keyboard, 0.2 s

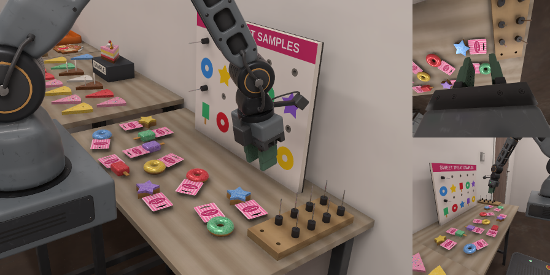R 123 425 798, 19 98 11, 56 -1 -83, 32. Camera 571, 1 43 90, 100 -3 0

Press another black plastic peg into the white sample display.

> d22 f13 s26 k3 j5
